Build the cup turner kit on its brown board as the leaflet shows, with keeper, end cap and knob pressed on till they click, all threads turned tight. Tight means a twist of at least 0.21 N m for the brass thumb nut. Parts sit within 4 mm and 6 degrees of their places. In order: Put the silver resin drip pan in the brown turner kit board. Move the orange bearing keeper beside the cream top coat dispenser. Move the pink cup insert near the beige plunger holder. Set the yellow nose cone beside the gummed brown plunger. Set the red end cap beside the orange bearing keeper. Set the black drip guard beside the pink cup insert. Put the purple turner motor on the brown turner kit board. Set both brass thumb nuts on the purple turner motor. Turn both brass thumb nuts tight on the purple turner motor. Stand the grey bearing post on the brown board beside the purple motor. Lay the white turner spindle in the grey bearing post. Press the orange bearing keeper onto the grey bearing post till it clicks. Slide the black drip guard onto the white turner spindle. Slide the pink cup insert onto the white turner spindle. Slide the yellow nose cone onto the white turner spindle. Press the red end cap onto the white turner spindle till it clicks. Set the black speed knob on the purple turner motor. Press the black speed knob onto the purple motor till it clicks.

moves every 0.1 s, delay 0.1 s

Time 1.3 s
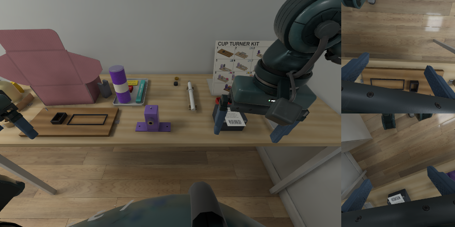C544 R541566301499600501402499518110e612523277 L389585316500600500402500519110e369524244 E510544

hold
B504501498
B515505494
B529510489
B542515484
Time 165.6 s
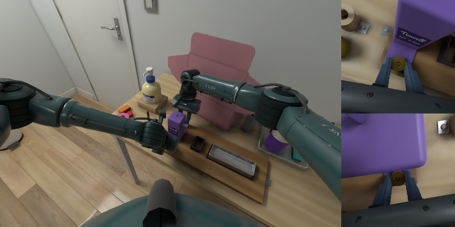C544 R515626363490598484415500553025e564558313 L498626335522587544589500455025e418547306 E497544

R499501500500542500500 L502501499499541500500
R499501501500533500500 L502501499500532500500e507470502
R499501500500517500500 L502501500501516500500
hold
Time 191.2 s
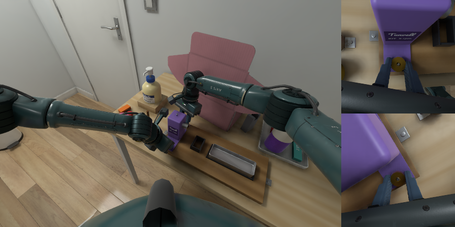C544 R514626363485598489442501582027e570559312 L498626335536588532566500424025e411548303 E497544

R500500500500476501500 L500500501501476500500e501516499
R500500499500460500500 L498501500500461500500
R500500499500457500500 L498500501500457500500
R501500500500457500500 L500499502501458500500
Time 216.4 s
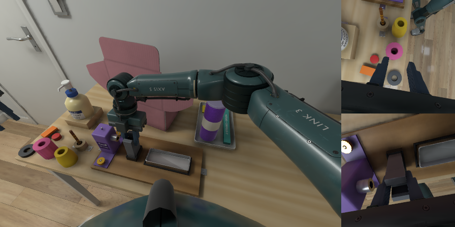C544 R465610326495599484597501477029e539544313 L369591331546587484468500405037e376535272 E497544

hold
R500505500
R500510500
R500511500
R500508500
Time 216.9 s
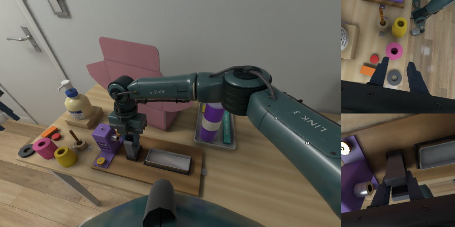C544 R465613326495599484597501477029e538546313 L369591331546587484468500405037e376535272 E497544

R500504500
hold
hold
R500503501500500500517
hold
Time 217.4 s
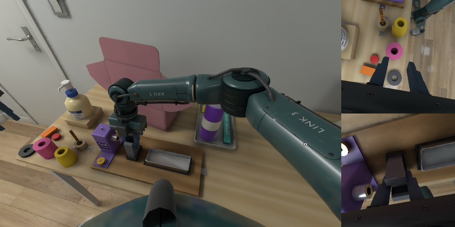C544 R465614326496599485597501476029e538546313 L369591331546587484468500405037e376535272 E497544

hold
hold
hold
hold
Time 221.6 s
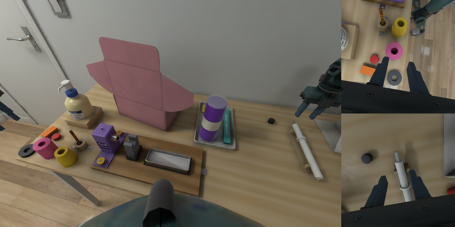C544 R642612359499600499596501474043e613545292 L369591330546587484468500405037e376535272 E497544

R500507494
hold
hold
hold
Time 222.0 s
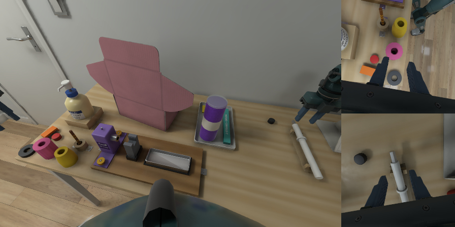C544 R643615357500600500596500474043e615546289 L369591331546587484468500405037e376535272 E497544

hold
R496505487
R492509471
R489511459
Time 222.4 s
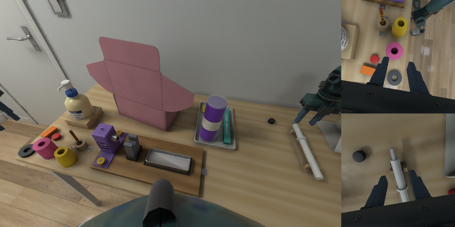C544 R641617352500600500597500474043e622545281 L369591330546587484468500405037e376535272 E497544

R486512456
R487518461500499500500
R491522470
R495522484
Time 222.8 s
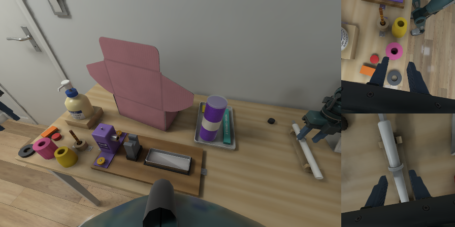C544 R637623337501600500597499474043e629544267 L369591331546587484468500405037e376535272 E497544

R498517495
R499510500
hold
hold
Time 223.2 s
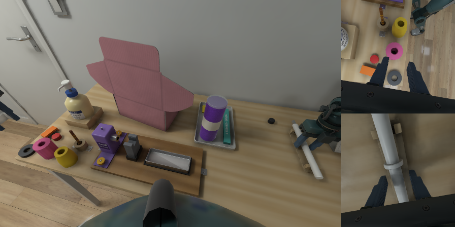C544 R636630334500600500597500474043e630546265 L369591331546587484468500405037e376535272 E497544

hold
R500500500500500500460
R500500500500500500460
R500500500500500500461
hold
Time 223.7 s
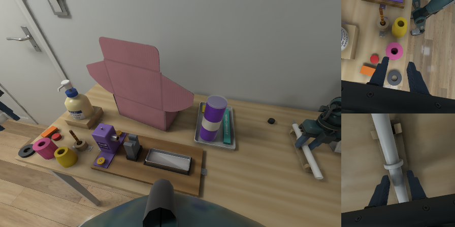C544 R636629334500600500597500475030e630546265 L369591331546587484468500405037e376535272 E497544

hold
hold
hold
hold
R500485500
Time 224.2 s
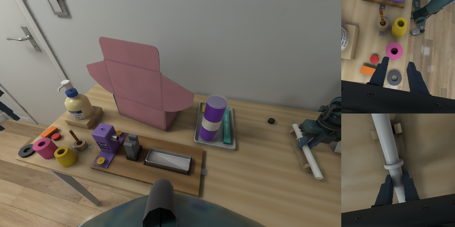C544 R636629334500600500597500475019e630546265 L369591331546587484468500405037e376535272 E497544

R498471499500499501500
R486466492500493501500
R472469483499485502500
R458475475499477503500
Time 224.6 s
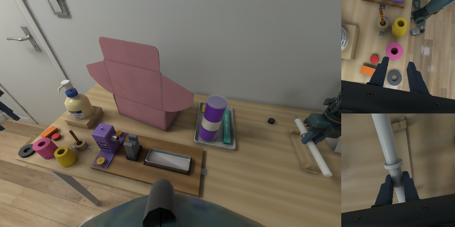C544 R632618332499600500598501482019e631543261 L369591330546587484468500405037e376535272 E497544

R448482469499472504500
R444486467499470504500
R443486466498469504500
R443486466498469504500
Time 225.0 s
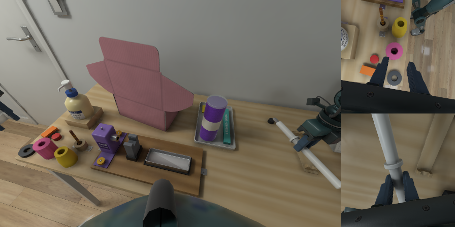C544 R610610319496600498597505523019e634541250 L369591331546587484468500405037e376535272 E497544

R443487467498470504500
R441487470498471504500
R440487473498472504500
R439488477498474503500e494497530 Le501500500
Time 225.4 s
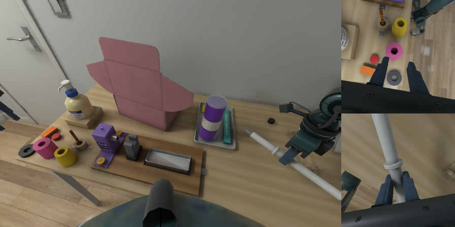C544 R585604306493600494578509562019e634541248 L369591331546587484468500405037e376535272 E497544

R438489480498476503500e491496543
R437490485498478502500e483496554
R435491489498480502500e474495563
R434492495498483502500e464493568
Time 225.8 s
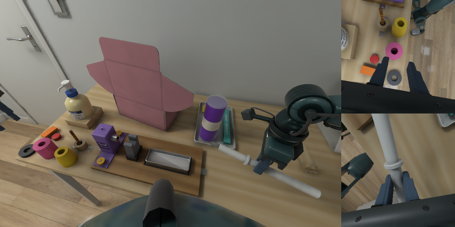C544 R559600298494599489551512585019e630540266 L369591331546587484468500405037e376536272 E497544

R434493498498485502500
R435494501498487501500
R434494503499490501500
R433496506499492501500
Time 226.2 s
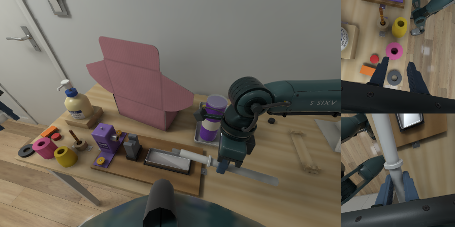C544 R531596297496599485531515594019e611537294 L369591331546587484468500405037e376535272 E497544

R433497508499494501500e435497538
R434498510500496501500e436496529
R434498513
R434499514
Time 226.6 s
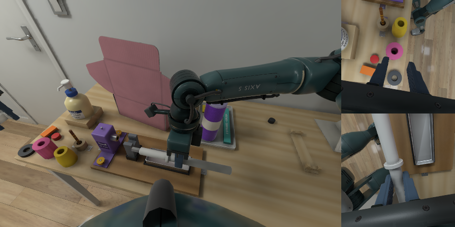C544 R503595301497599485523516596019e583535311 L369591331546587484468500405037e376535272 E497544

R434499515500500501500
R438503514
R445507512
R462513509
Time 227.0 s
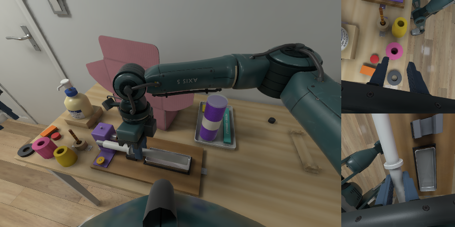C544 R476595306497599484523516596019e556536315 L369590331546587484468500405037e376535272 E497544

R479516505
R491512503
hold
hold
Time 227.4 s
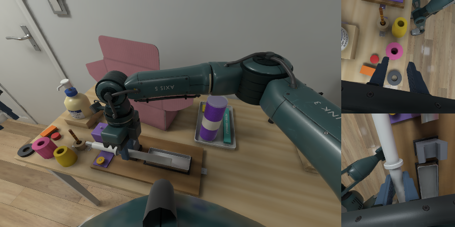C544 R468600308496599484523516596019e545540315 L369590330546587484468500405037e376535272 E497544

R500500500
R502500501
R511501506
R521502512
R527503515
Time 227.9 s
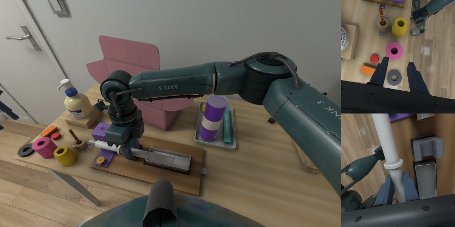C544 R471600310496599485523516596019e547540315 L369590331546587484468500405037e376535272 E497544

R529503515
R529503516499501500500
R528503516
R522505512
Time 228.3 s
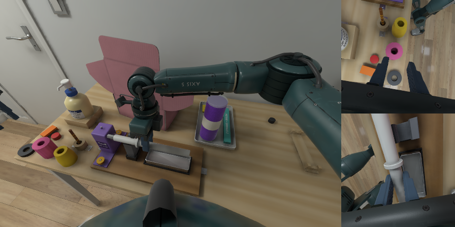C544 R483601317495599484524517596019e559540316 L369590331546587484468500405037e376535272 E497544

R514506508
R506507504
R502508502
R500510500
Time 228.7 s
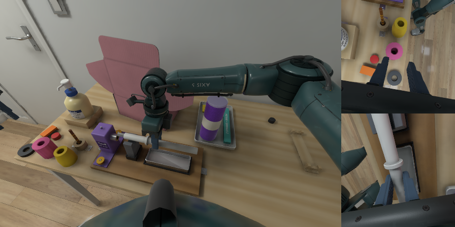C544 R488605320496599484524517596019e565542315 L369590330546587484468500405037e376535272 E497544

R499512500
R496512500
R493510501
R492505502
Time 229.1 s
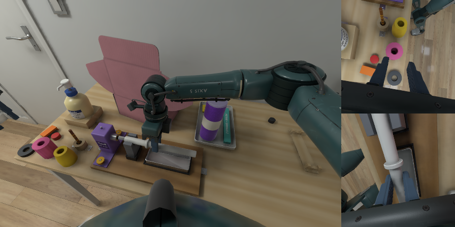C544 R487609320496599484524517596019e564544315 L369590331546587484468500405037e376535272 E497544

R492501502
R492500502
R491501502
hold
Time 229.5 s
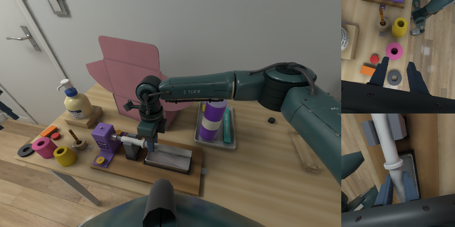C544 R484610321496599484524517596019e560545315 L369590331546587484468500405037e376535272 E497544

hold
hold
R497501501
R495501501
R493501501
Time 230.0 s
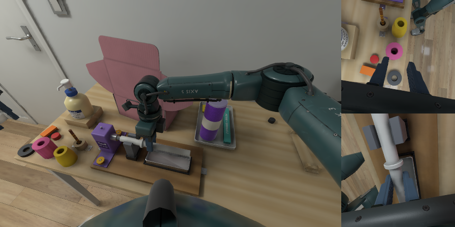C544 R483610321496599484524517596019e558545315 L369590331546587484468500405037e376535272 E497544

R494501501
R496501501
hold
hold
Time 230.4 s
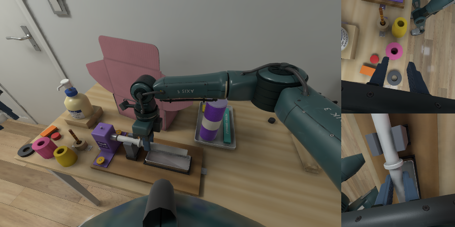C544 R481610322496599484524517596019e556545315 L369590331546587484468500405037e376535272 E497544

hold
R499501500501500500517
hold
R499501500
hold
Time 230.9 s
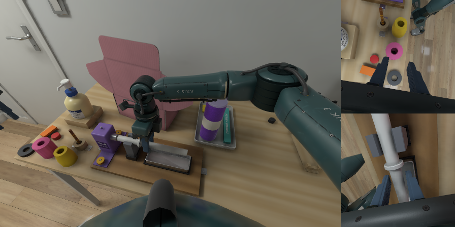C544 R481610322496599484524516596034e556545315 L369590330546587484468500405037e376535272 E497544

hold
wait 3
R501485501 L497510511503501507540
R505470499 L494521524505503514540
R519463488501500500500 L492531536508505521540
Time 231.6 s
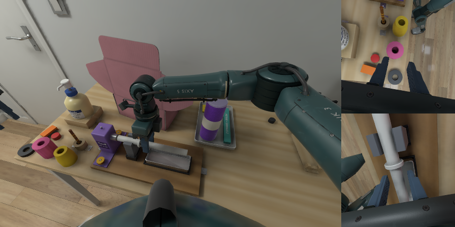C544 R481608322496599484524516596036e556544316 L368592332543589486468501405037e377535273 E497544

R534462475502500500500 L489538543510505525538
R541463468503500499500 L490539540509505524500
R544465466503500499500 L491538533508504520500
R548468470502500499500 L494532520505502512500
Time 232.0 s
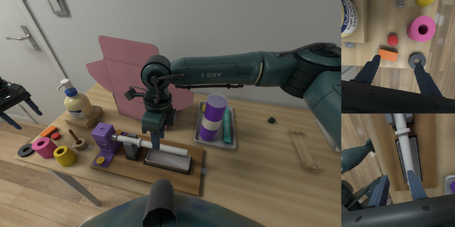C544 R493592313496599488524513596036e570535314 L364607349511599495461500408073e383539282 E497544

R554470477502500498500 L497524508503501505500
R559475490503500498500e555485474 L499513502
R562482503503500499500 Le500499501
R562490517503500499500
